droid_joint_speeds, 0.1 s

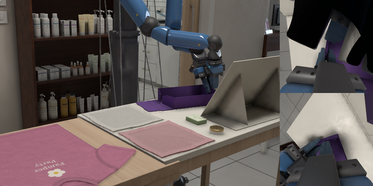R joints -33 32 54 19 -86 -34, 494 141 867, -16 27 -95, 89 -37 -26, 0. L joints -15 -12 103 -12 -68 4, 447 160 830, 44 8 -90, -19 -97 -18, 14. Torso joints 760. Base. Camera 1690 -1089 1272, -80 53 -26, 55 84 2

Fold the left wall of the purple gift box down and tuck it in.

[0.00, 0.01, -0.10, 0.00, 0.09, -0.03, 0.95, 0.00, 0.00, 0.00, 0.00, 0.00, 0.00, 0.90, 0.000, 0.000, 0.000, 0.00]
